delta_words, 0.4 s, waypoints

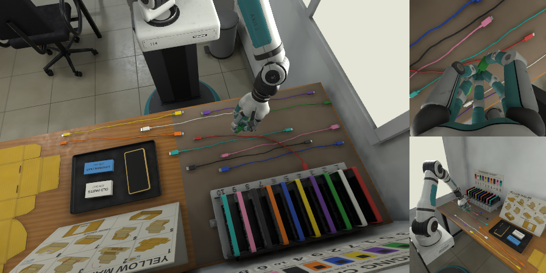R 131 709 342, -23 95 -23, -31 15 94, 5, tips 0 -12 145, 36 -13 146, 11 9 145, 1 5 149, -6 -3 150. Base. Camera 1599, -2 92 39, 100 2 0

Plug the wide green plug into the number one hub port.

R right 70 near 16 tipnear 4 ccw 16 tipleft 3 close 5t500509495i485505495m490491493r509481488l522509487
